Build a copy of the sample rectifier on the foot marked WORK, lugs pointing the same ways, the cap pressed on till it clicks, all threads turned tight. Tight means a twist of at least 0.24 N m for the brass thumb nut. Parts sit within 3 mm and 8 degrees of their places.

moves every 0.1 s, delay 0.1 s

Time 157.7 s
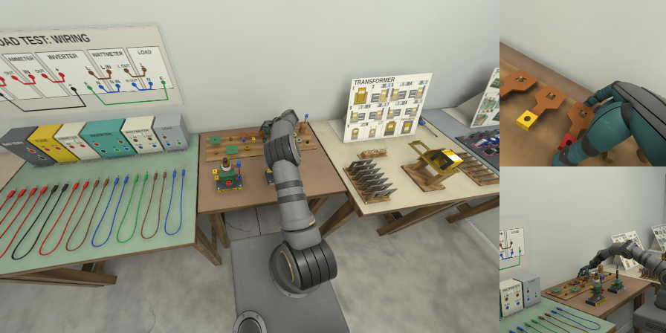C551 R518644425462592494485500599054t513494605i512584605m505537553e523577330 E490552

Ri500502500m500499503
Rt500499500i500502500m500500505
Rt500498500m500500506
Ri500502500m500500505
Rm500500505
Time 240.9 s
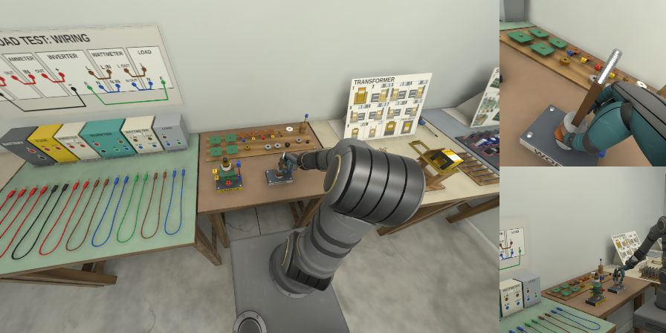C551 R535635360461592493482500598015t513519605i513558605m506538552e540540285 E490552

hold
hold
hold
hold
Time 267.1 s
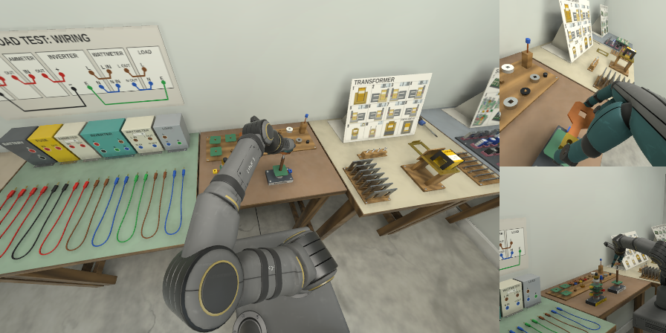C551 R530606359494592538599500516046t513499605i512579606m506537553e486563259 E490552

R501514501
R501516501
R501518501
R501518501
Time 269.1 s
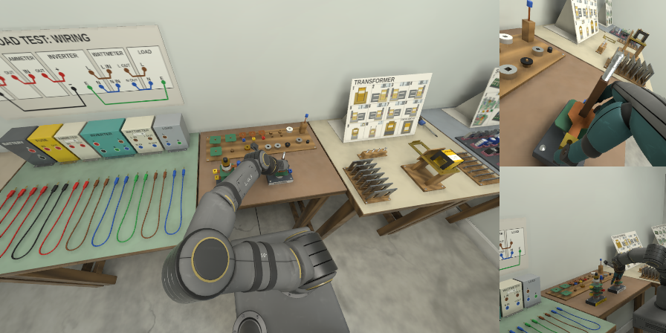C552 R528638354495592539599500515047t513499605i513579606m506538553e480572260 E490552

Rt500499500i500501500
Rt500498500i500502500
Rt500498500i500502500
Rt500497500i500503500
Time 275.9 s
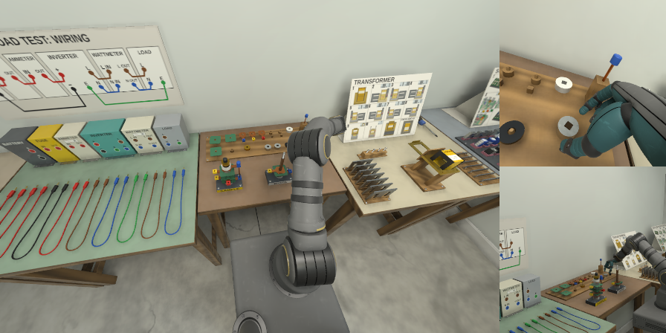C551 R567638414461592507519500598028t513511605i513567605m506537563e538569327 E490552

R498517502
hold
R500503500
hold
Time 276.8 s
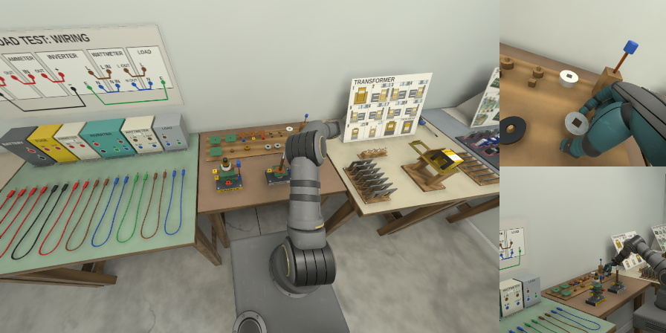C551 R566644415461592507519500598021t513516605i513562605m506537563e537571328 E490552

R500500500t500506499i500495499m500500499
Rt501509498i501491498m500500497
Rt501512497i501489497
Rm500500497
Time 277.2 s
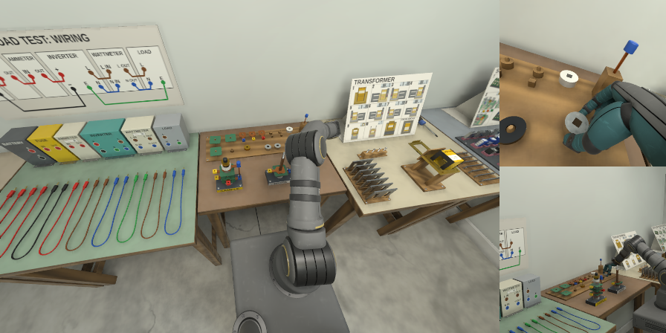C551 R566644415461592507519500598015t513520604i513559605m506537560e537571328 E490552

Rm500500497
Ri502490498
Rm500500497
hold
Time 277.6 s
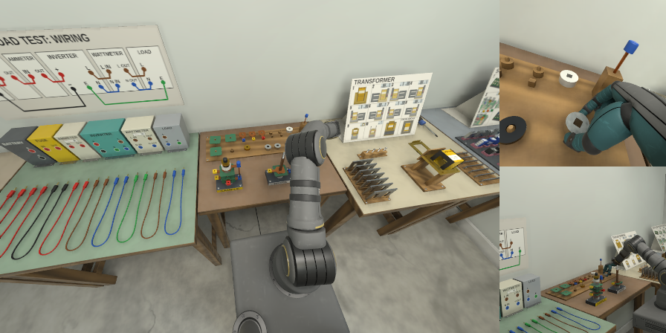C551 R566644415461592507519500598015t513520604i513559605m506537557e537571328 E490552

hold
R499494499m500500498
R498484497500499500500
R493472489500498500500
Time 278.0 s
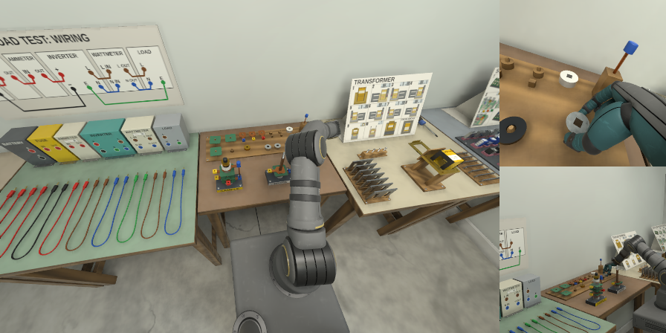C551 R565642415461592507518500598015t513520604i513559605m506537555e537570328 E490552

R487462477500495500500m500500498
R480457465500493500500
R475457456500491500500
R472459452499490500500
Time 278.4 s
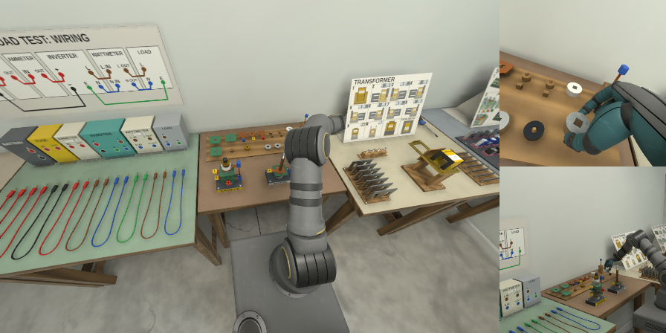C551 R560629405461592505512499599015t513520604i513559605m506537553e533559319 E490552

R470461449499489500500
R470462448499488500500
R469463447499487500500
R469463447499487501500
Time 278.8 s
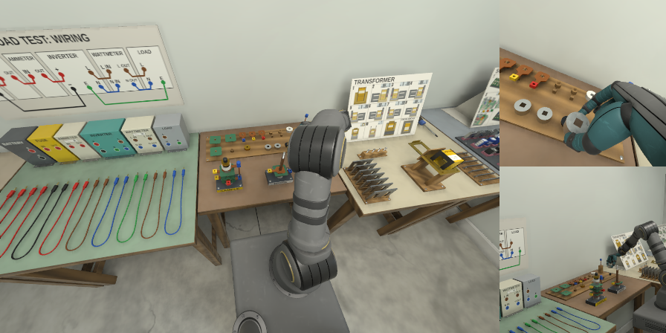C551 R550617388461592500500500600015t513520604i513559605m506537553e532546301 E490552

R469464447499487501500
R469465448499486501500
R470467448499485500500
R473474454500485500500
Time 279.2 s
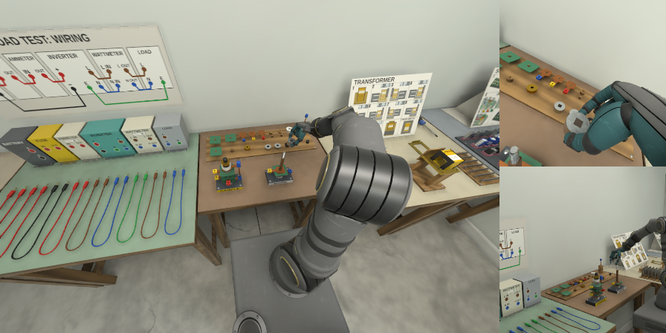C551 R540605371461592494485500599015t513520604i513559605m506537553e540539278 E490552

R478486463500487500500
R485496475500490500500
R492501487499494500500
hold
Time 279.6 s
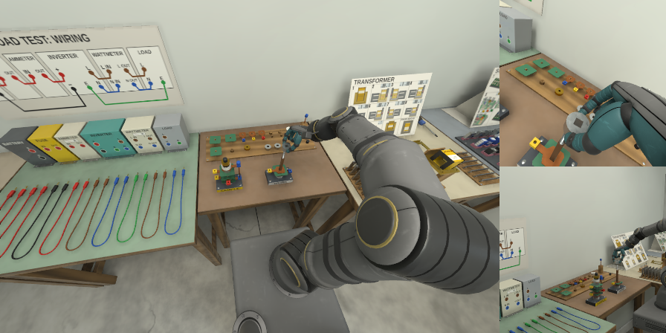C551 R534602361462592490473499596015t513520604i513559605m506537553e546540267 E490552

hold
hold
hold
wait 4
R500501500500506500500
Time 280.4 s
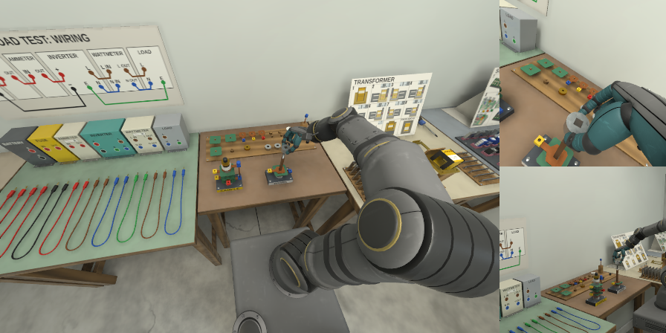C551 R534602360462592489472500596015t513520604i513559605m506537553e546540267 E490552

R500504500500512500500e507503486
R499509499500511500500
R500514500500507500500
R500517501
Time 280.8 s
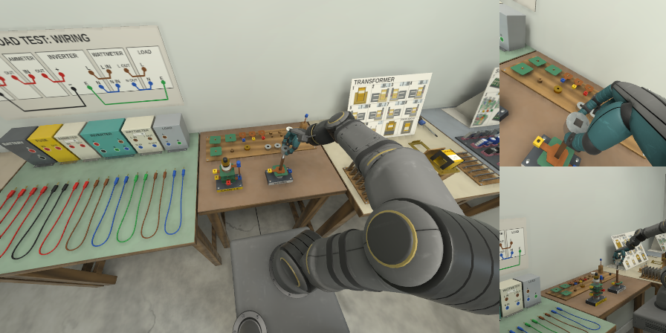C551 R534604360461592493482500598015t513520604i513559605m506537553e548541264 E490552

R500519501
R500519500
R500519500
R501520501
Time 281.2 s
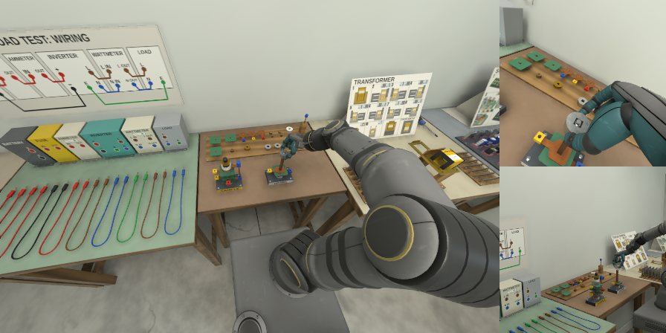C551 R534611360461592493483500599015t513520604i513559605m506537553e547540266 E490552

R500522501
R500526501
R500530500
R500534501
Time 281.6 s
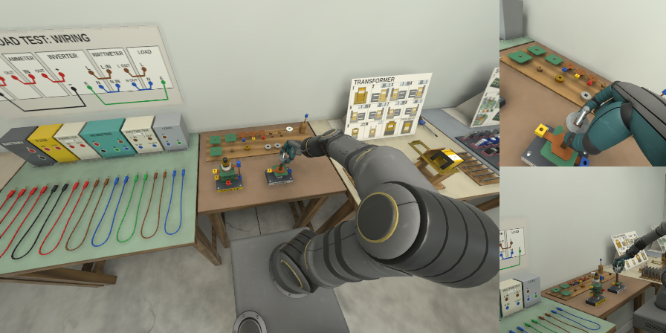C551 R534619360461592493483500599015t513520604i513559605m506537553e546540271 E490552

R500535500
R500531501
R501525501
R501515501
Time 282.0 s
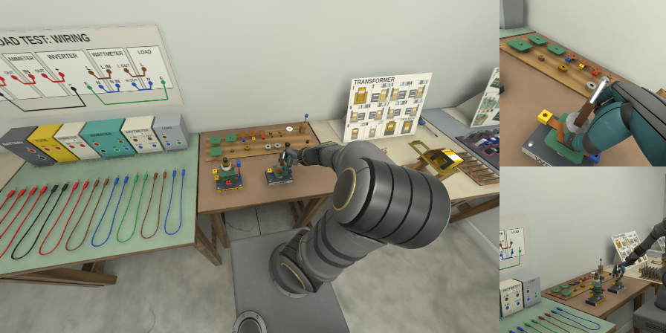C551 R534629360461592493483500599015t513520604i513559605m506537553e539539280 E490552

hold
hold
Rt502510498m500501499
hold
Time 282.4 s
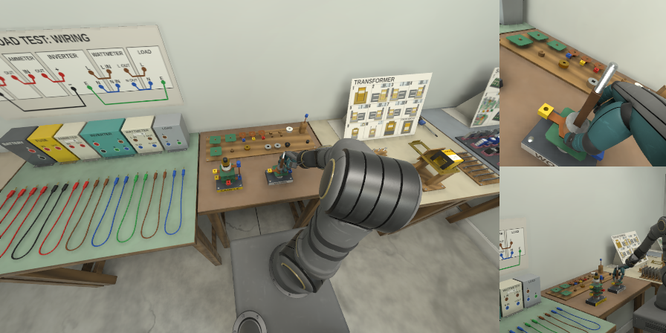C551 R534631360461592493483500599015t513520604i513559605m506537553e537540282 E490552

hold
Rt500505499i500495499
Rt499500500i500500501m500499501
Rt499499500i500501500
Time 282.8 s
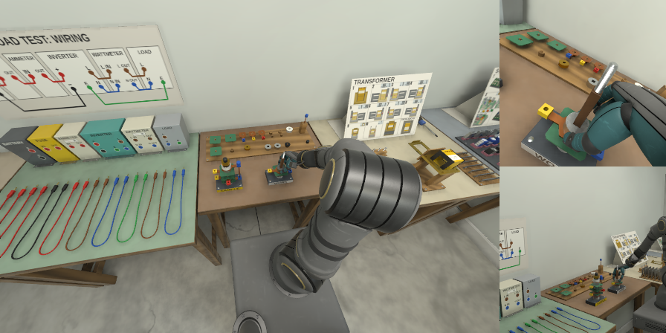C551 R534631360461592493483500599016t514519604i513559605m506538552e537540282 E490552

Rt499498500i500502500
Rt500498500
Rt500497500i500503500
Rt500494500i500505500m500500503
Ri500505500m500500505
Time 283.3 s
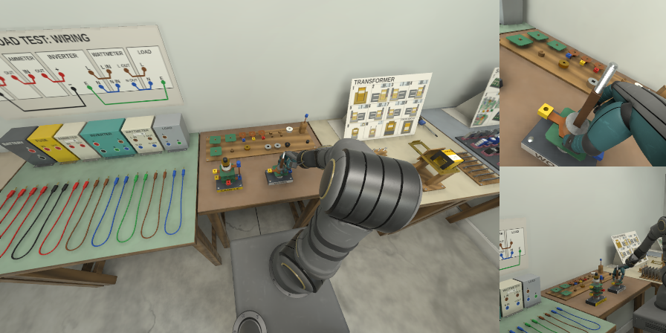C551 R534631360461592493483500599020t513516604i513562605m506537553e537540282 E490552

Ri500504500m500500506
Rm500500505
Rm499500504
hold
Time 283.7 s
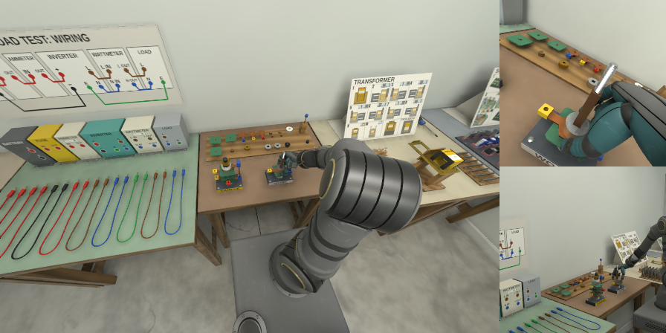C551 R534631360461592493483500599027t513512604i513567605m506537560e537540282 E490552

Rm500500502
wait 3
R502496501
R506488501
R509481502
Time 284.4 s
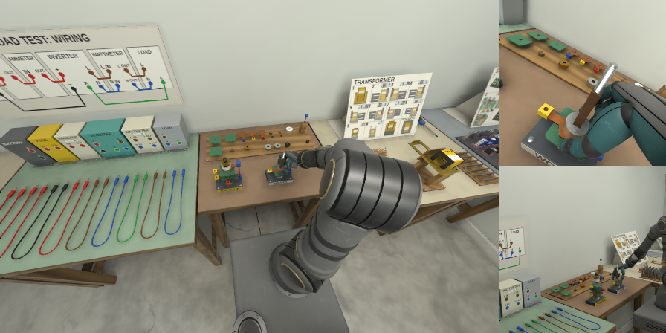C551 R534631360461592493483500599027t513512604i513567605m506537562e538540281 E490552

R510477502
R508481502
hold
R502495501
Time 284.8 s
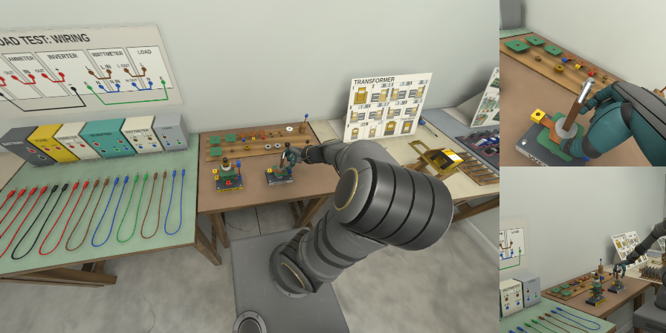C551 R537624361461592493483500599027t513512604i513567605m506537562e542539276 E490552

hold
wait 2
Rt500499500i500502500
Rt500495501i500507501
Rt500487501i500515501
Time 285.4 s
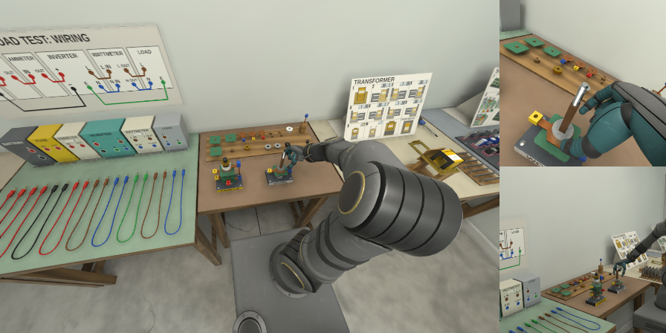C551 R537623361461592493483500599029t513510604i513569606m506537562e542539276 E490552

Rt500481499i500518499
Rt500483498i500515497
hold
hold
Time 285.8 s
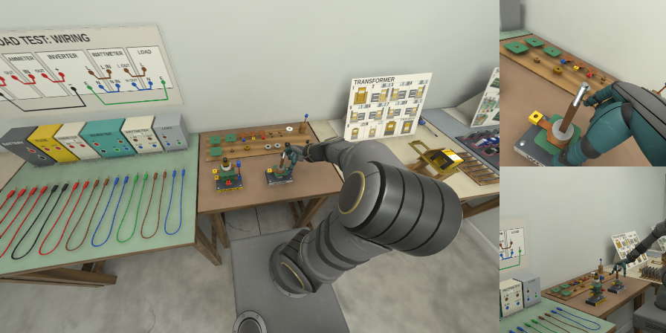C551 R537623361461592493483500599057t513492604i513586605m506537562e542539276 E490552

hold
Rt500499500
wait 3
R505501513t500505501i500495499
R509501527500501500500t500509500i500489493
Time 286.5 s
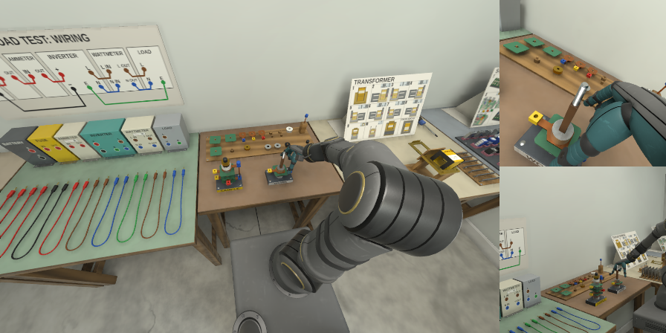C551 R538623361461592493483500599058t513490604i513585605m506537562e542539277 E490552

R503502545t500511496
R491503555t500506497i500496494e452518561
R472504557500501500500t500505494i500500497e459520550
R457504553500502500500t500504498i500499499e467519535
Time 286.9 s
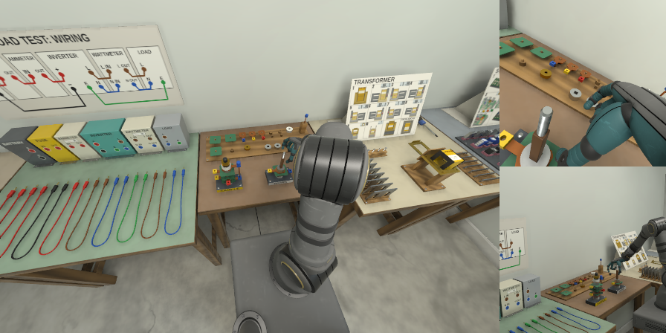C551 R536624377462592493484501599042t513501601i513575598m506537562e527544296 E490552

R446503546t500507501i500493499m500500499e472515522
R440502540501502500500t500501498i500501500m499500500e474514515
R437502536501502500500i500502500e474514511
R435503533501502501500m500500501e473515510
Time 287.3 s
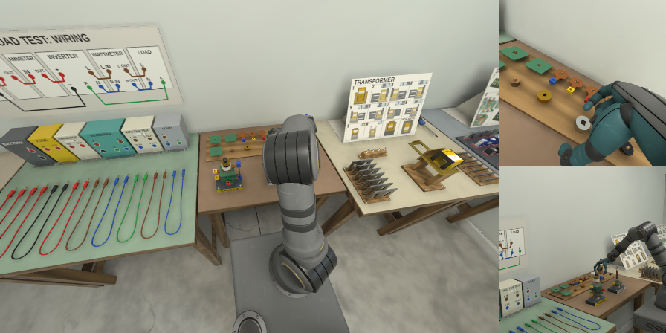C551 R518625391462592494486501599037t513505599i513573598m505537562e518549302 E490552

R435504531501502501500
R435505530501503501500
R435506529
R434507528501503500500
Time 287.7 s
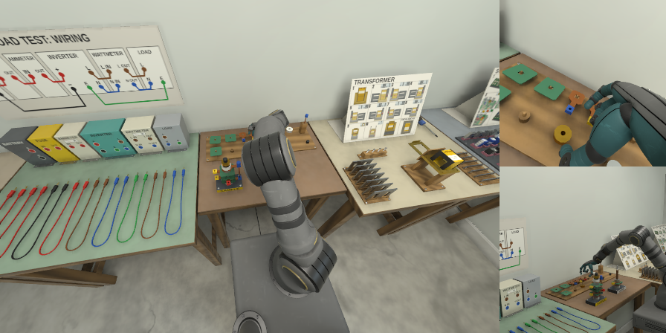C551 R496627401461592495488501599039t513504597i513575598m505537563e509555306 E490552

R434509527
R434511525500502500500e470534513
R436514523500502500500
R438517520
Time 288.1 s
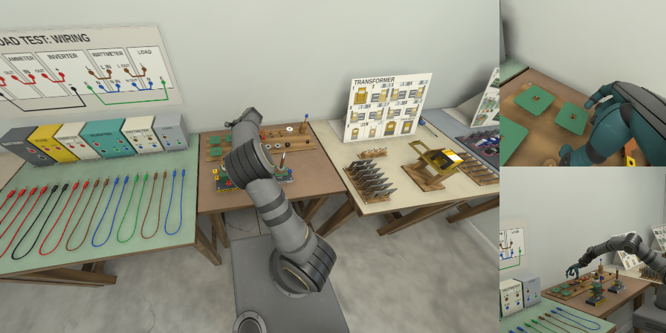C551 R474630409462592496491501600039t513504597i513575598m505537563e499566311 E490552

R448518513501502501500
R460516507501502501500
R476511503
hold
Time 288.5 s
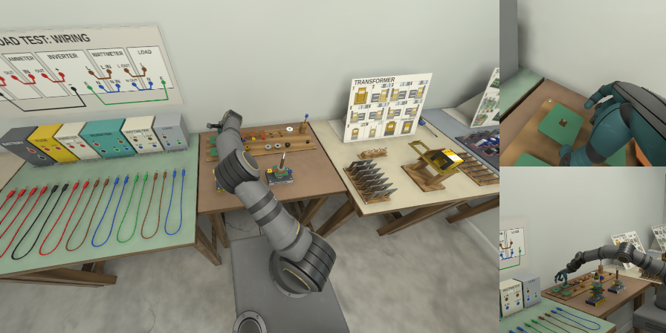C552 R458642409461592497494500600039t513504597i513575598m505537563e492581309 E490552

hold
hold
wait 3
R502498500
hold
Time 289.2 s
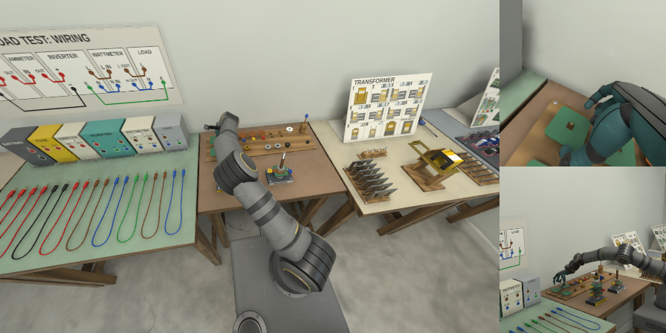C551 R458637413461592497493500600039t513504597i513575598m505537563e494576313 E490552

hold
R502499500
hold
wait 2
R496506504
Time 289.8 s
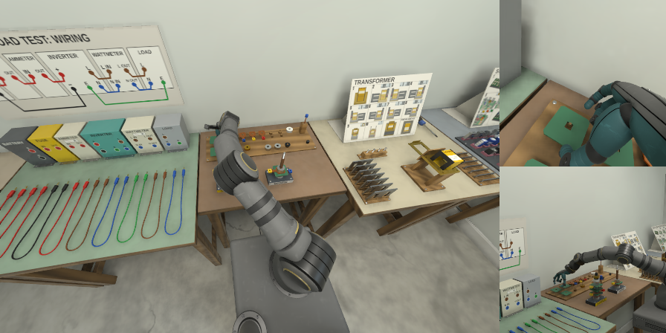C551 R459636413461592497493500600039t513504597i513575598m505537563e494575313 E490552

R492512507
R491520507
R494522505
R498517502
